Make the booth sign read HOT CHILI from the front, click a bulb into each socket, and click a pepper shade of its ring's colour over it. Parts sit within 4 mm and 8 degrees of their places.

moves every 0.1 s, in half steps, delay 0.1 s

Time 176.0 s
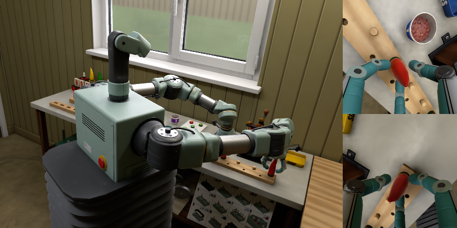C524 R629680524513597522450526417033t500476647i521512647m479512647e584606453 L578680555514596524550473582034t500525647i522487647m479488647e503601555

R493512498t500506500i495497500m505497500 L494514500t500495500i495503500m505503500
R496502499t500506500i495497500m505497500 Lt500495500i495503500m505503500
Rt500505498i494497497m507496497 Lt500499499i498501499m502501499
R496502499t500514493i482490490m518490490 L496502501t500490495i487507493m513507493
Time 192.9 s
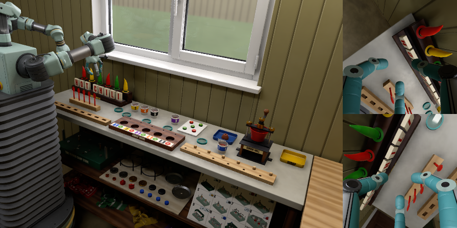C524 R382638709513597523448526419048t500468647i527515646m472516646e412573636 L321638750516596524551471581048t500532646i528484646m472484646e243567723

done
